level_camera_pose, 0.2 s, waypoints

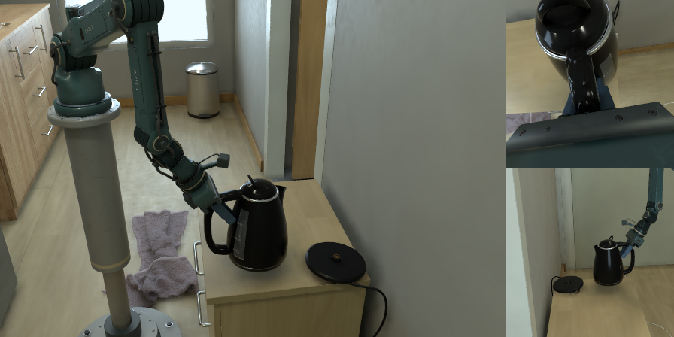R -54 618 912, 56 81 15, 27 -1 -96, 26. Camera 793, 0 48 88, 100 -1 0
R486654478556581515527499404026

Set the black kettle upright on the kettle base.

R488653478559579517527500404000
